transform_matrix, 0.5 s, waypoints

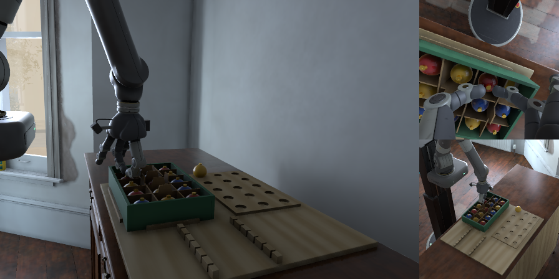R 396 37 1023, -1 4 -100, -31 95 4, 12, tips 0 -19 158, 30 122 159, 0 16 160, -30 121 160. Base. Camera 261 -821 1277, 40 90 -17, 91 -40 5
matrix: -0.951 -0.307 -0.014 0.396 -0.308 0.951 0.041 0.037 0.000 0.043 -0.999 1.023; gripper: 0.012; thumb: 0.000 -0.019 0.158; index: 0.030 0.122 0.159; middle: 0.000 0.016 0.160; ring: -0.030 0.121 0.160
base: 0.000 0.000 0.000

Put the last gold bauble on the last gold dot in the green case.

matrix: -0.951 -0.307 -0.014 0.404 -0.308 0.951 0.041 0.038 0.001 0.043 -0.999 1.056; gripper: 0.013; index: 0.030 0.125 0.157; middle: 0.000 0.017 0.160; ring: -0.030 0.124 0.157
base: 0.000 0.000 0.001
